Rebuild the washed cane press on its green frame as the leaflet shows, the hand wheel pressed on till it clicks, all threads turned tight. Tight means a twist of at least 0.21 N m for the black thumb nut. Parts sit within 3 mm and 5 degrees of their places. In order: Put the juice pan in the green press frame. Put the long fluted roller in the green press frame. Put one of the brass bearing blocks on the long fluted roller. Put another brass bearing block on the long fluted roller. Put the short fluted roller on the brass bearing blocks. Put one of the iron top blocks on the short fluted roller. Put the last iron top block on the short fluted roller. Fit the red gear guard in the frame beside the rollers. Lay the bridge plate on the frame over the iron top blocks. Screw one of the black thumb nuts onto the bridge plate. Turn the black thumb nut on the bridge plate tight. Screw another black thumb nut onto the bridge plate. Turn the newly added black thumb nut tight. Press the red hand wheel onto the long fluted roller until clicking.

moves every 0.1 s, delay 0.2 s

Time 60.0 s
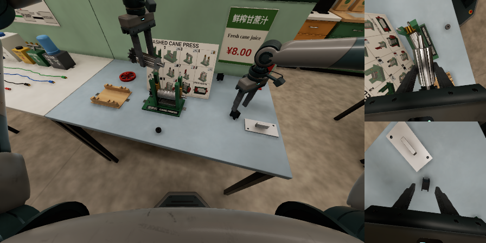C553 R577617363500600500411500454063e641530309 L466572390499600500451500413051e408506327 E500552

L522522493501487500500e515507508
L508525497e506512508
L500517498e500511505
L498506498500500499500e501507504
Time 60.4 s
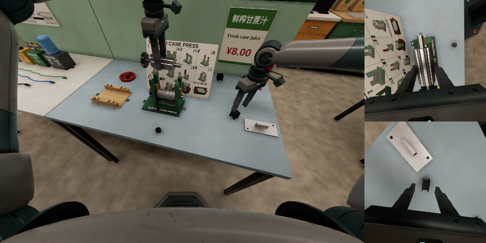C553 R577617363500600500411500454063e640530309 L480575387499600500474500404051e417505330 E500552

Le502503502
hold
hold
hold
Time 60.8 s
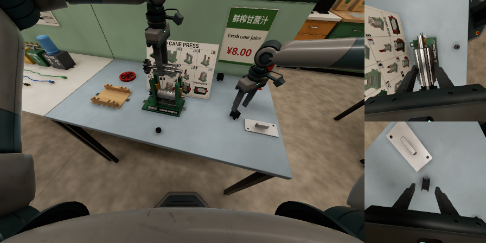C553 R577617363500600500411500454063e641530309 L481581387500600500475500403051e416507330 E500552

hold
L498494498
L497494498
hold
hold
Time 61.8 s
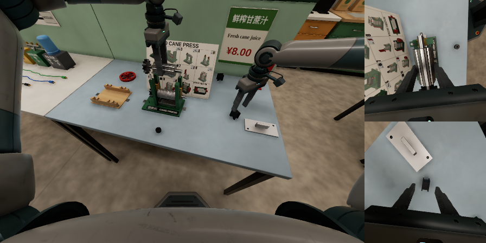C553 R577617363500600500411500454063e640530309 L480581387500600500475500403051e416507330 E500552

L498535500e500519508
L498535498e501520509
L499530498e501518507
L500520498e502514506
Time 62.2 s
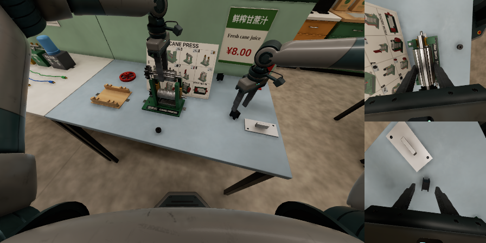C553 R577617363500600500411500454063e640530309 L480591388500600500475500403051e415512332 E500552

L499512498e503510505
L499507498e503507504
L499505498e503506503
L499502498e503504502
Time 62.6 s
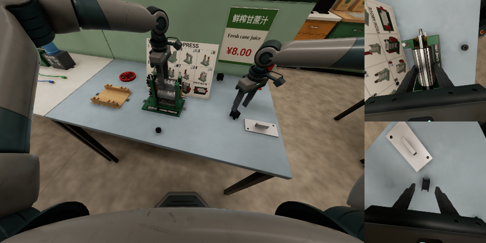C553 R577617363500600500411500454063e640530309 L480601388500600500475500403051e415517334 E500552

Le503503502
L500495498
hold
hold
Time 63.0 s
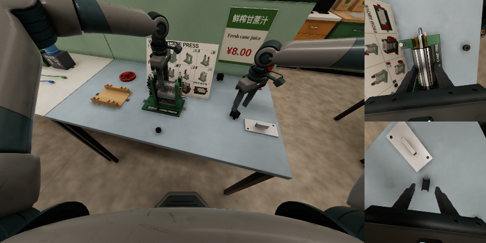C553 R577617363500600500411500454063e640530309 L480604388500600500475500403051e415518335 E500552

L500499498500500500518
hold
hold
hold
hold
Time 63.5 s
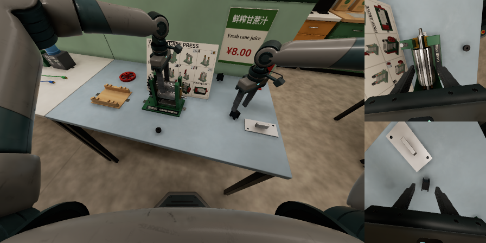C553 R577617363500600500411500454063e640530309 L480604388500600500475500403069e415518335 E500552

hold
hold
hold
L499487499
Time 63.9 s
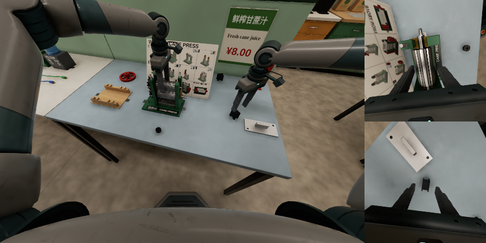C553 R577617364500600500411500454063e640530310 L480604388500600500475500403069e415519335 E500552

L499474499e503488496
L499461499e503482494
L497455498e503479493
L491451492e495478490
L482452485e485477485
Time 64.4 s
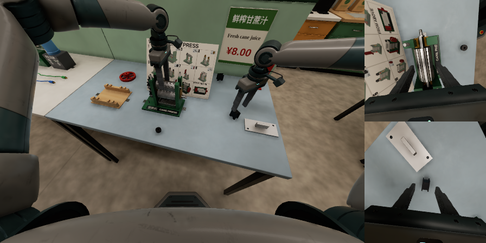C553 R577617364500600500411500454063e640530310 L480597388500600500475500403069e415515334 E500552

L469462474e469480479
L458474466e457485475
L451482461e449490472
L449486459e448493469
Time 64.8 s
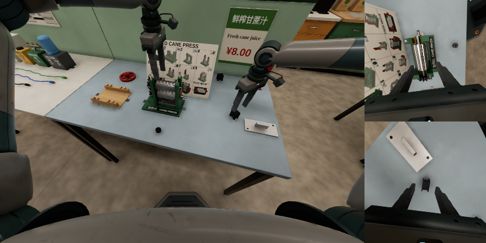C553 R577617364500600500411500454063e640530310 L475581384500600500475500403069e409506328 E500552

L449486459e449496467
L450487459e451498465
L450487459e452500463
L449487458
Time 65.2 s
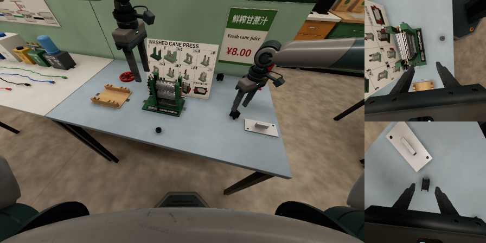C553 R577617364500600500411500454063e641530310 L458576370500600501475501403069e391502317 E500552

L449487458
L449487458
L450487459
L452488461
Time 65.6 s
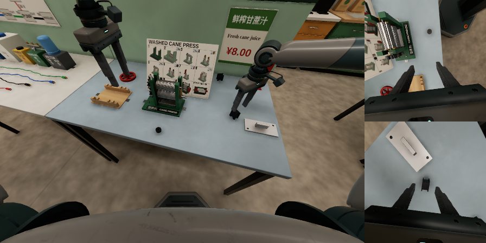C553 R577617364500600500411500454063e640530310 L441571356500600501475501403069e374503302 E500552

L460490467e470511464
L470492475
L483495485
hold
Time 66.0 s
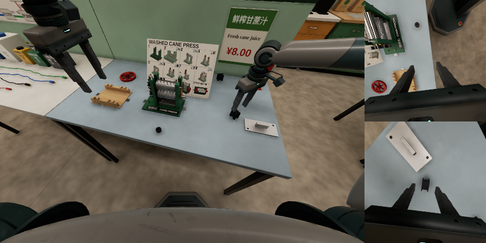C553 R577617364500600500411500454063e641530310 L425567343501600501475501403069e360507287 E500552

L498499497
hold
hold
hold
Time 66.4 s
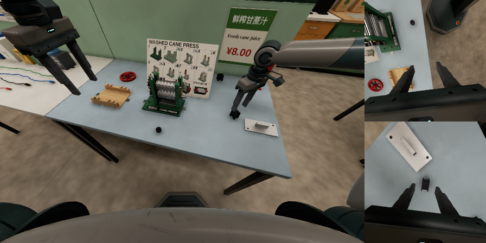C553 R577617364500600500411500454063e641530310 L420566340500600500475500403069e357509283 E500552

hold
L501499499
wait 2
R499510500 L501499499
R499521501
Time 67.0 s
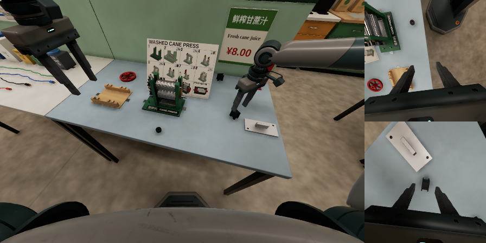C553 R577617364500600500411500454063e641530310 L420566340500600500475500403069e357508283 E500552

R499527501
R500525500500499500500e496511507
R500516499e496504505
Re498503503
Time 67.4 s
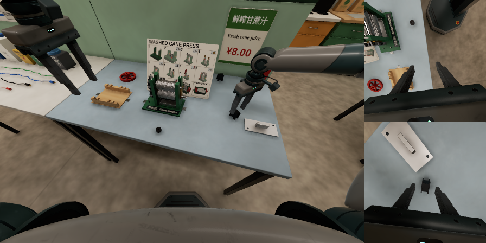C553 R577624364500600500411500454063e640533312 L420566340500600500475500403069e357508283 E500552

hold
R500499499500500500460
R500499499500500500460
R500499500500500500460
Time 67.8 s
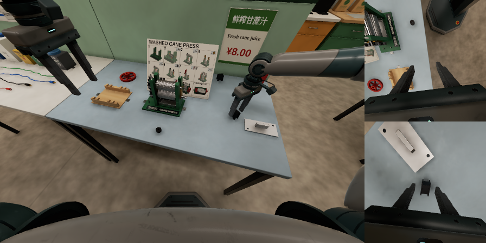C553 R577627364500600500411500454060e640534312 L420566340500600500475500403069e357508283 E500552

R500499499500500500490
R500499499500500500490
R500499499500500500490
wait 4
R500487499
R499474499500501500500
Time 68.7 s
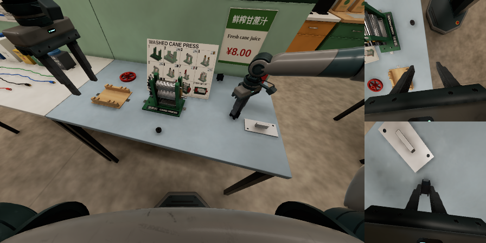C553 R577627364500600500411500454027e639535313 L420566340500600500475500403069e357508283 E500552

R492460501500504500500
R483453503500507500500e488476505
R469453507500510500500e477473514
R457457510500512500500e467472521
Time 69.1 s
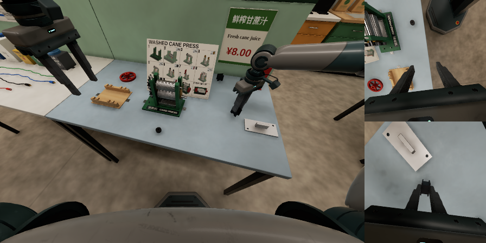C553 R575619365500600500410500456027e639532312 L420566340500600500475500403069e357508283 E500552

R450461511500513500500
R448462512500513500500
R448462511501513500500
R448462511501513500500e456477521
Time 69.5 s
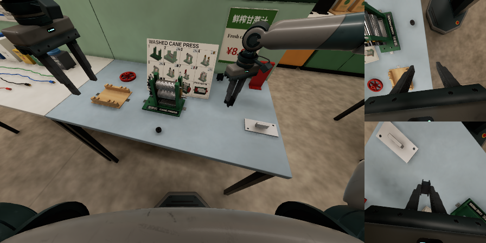C553 R561604368500600499405500469027e630522317 L420566340500600500475500403069e357508283 E500552

R448462511501513500500e453475519
R448462512500513501500e451477518
R448463512500513501500e451479516
R449463512500513501500e450481514
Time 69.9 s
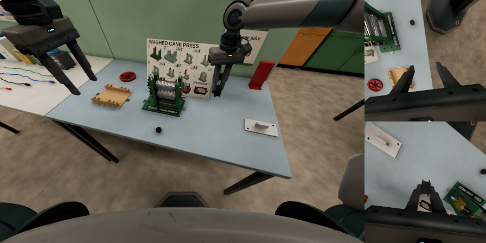C553 R543591372500600500401500485027e615514325 L420566340500600500475500403069e357508283 E500552

R449463511501513500500
R449463511501513500500
R449462511501513500500
R449462511500513500500e443486506
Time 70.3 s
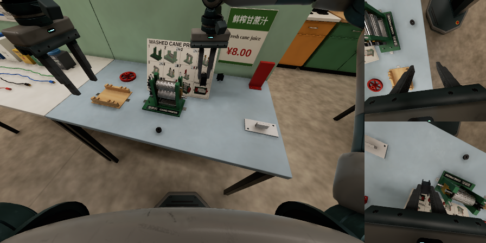C553 R524579377500600499400500501027e598506329 L420566340500600500475500403069e357508283 E500552

R449464512501514500500e440487504
R451470511501513501500e442491503
R465496507501510501500e461502505
R482523503501507501500e483512508
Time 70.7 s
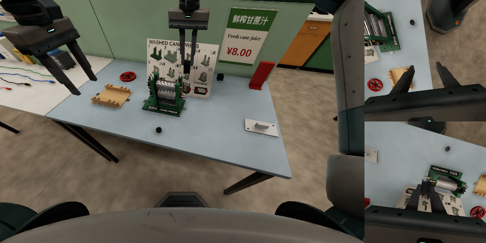C553 R506566381500600499402501517027e578500331 L420566340500600500475500403069e358508283 E500552

R496538501e497518510
R501534500
R502521499500500500500
hold
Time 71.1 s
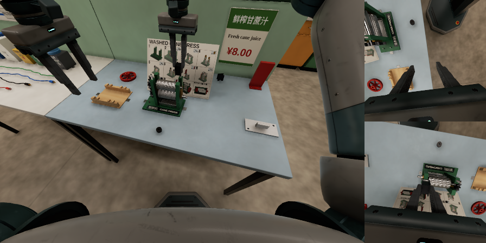C553 R499573383500600500403500525027e569502333 L421566340500600500475500403069e358508283 E500552

hold
hold
hold
hold
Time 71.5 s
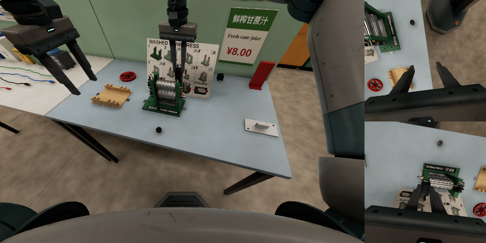C553 R499577383500600500403500525027e570505334 L421566339500600500475500403069e358508283 E500552

hold
hold
R502498498
hold
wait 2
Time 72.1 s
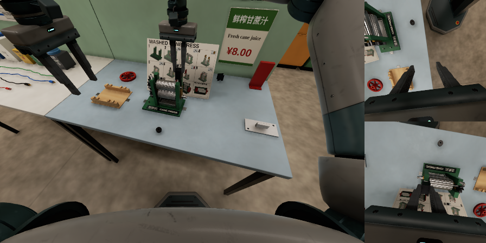C553 R499577383500600500403500525027e570505334 L421566340500600500475500403069e358508283 E500552

hold
R501502500
R500505500
R500508500
R500508500
R501508499
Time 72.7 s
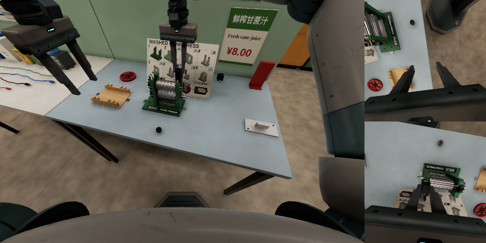C553 R499578383500600500403500525027e570505335 L421566340500600500475500403069e358508283 E500552

R501507499
R501505499
hold
hold
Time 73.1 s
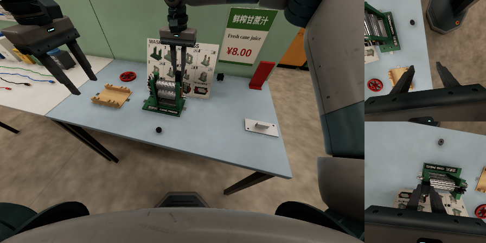C553 R499582383500600500403500525027e570507336 L421566340500600500475500403069e358508283 E500552

hold
R501509499
R501520499
R502524498e499512506
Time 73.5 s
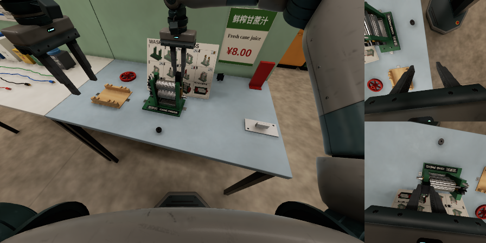C553 R499583383500600500403500525027e570508336 L421566340500600500475500403069e358508283 E500552

R502519499e499509504
R501510499e498505502
hold
hold
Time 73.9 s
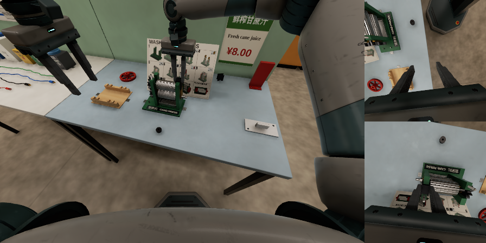C553 R499591383500600500403500525027e570511337 L421566340500600500475500403069e358508283 E500552

hold
R501499499500500500517
hold
hold
hold
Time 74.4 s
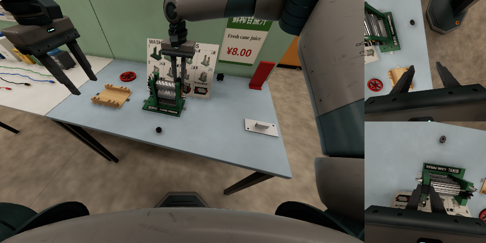C553 R499591383500600500403500525035e570511337 L421566340500600500475500403069e358508283 E500552

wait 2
R501488498
R501476498
R501463499
R502459499
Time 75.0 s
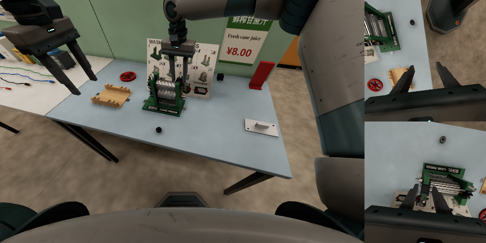C553 R499589383500600500403500525044e570511337 L421566340500600500475500403069e358508283 E500552

R501463498e494485494
R501471498e494488495
R501483499
hold
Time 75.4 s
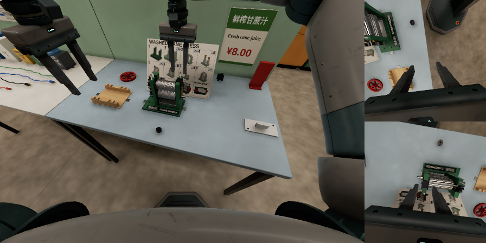C553 R499577383500600500403500525044e570506335 L421566340500600500475500403069e358508283 E500552

hold
hold
hold
hold
B505501503
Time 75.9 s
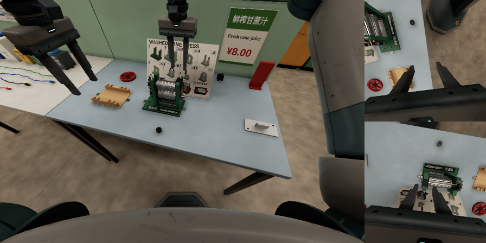C553 R499574384500600500403500525044e569504334 L421566340500600500475500403069e358508283 E500552

B513504508
B522507513
B530509518
B538512522
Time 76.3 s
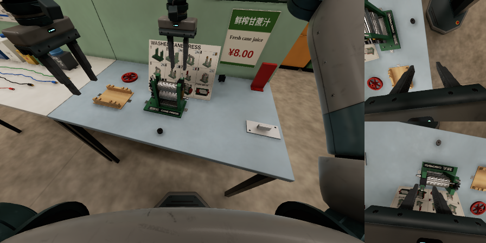C553 R499574384500600500403500525044e569504334 L420566340500600500475500403069e358508284 E500552

R501499499 B544514526
B548515529
B550516531
B551517532
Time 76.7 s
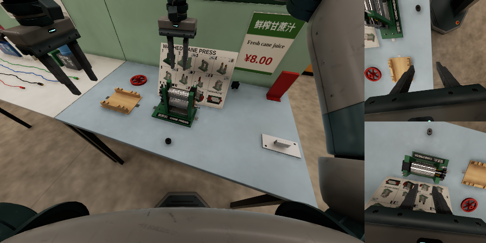C553 R499574384500600500403500525044e570504331 L420567340500600500475500403069e359508283 E500552

B551517531
B549516530
B545514528
B540512524
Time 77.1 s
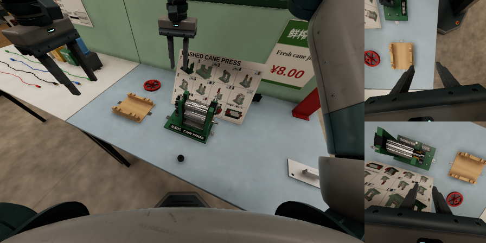C553 R499574383500600500403500525044e571504330 L420566340500600500475500403069e359508282 E500552

B534510520
B526508516
B517505511
B508502505
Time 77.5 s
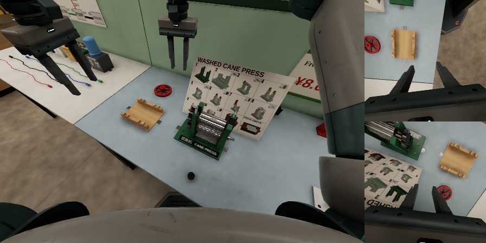C553 R499574383500600500403500525044e571503331 L421566339500600500475500403069e359508282 E500552

hold
hold
hold
hold
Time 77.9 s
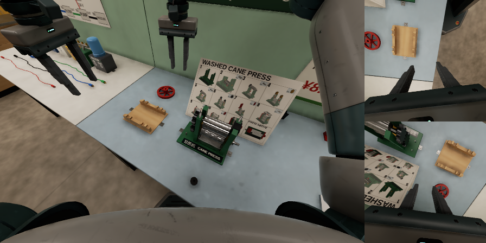C553 R499574383500600500403500525044e570503334 L421566339500600500475500403069e358508283 E500552

hold
hold
hold
hold
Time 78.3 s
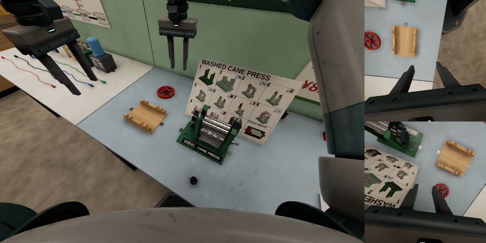C553 R499574383500600500403500525044e569504334 L421567340500600500475500403069e358508283 E500552

hold
hold
hold
R504484498500496500500
R510470497500492500503
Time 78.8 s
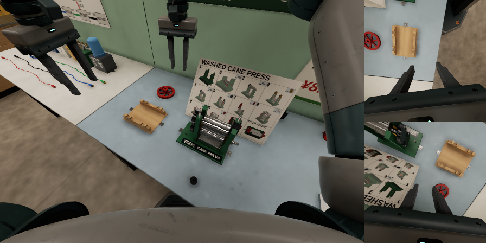C553 R499574383500600500403500525044e569503334 L421566340500600500475500403069e358508283 E500552

R526464495500488500500
R543471493500484500505e535490490
R558483491500483500500e550495489
R565493490500483500500e557500488
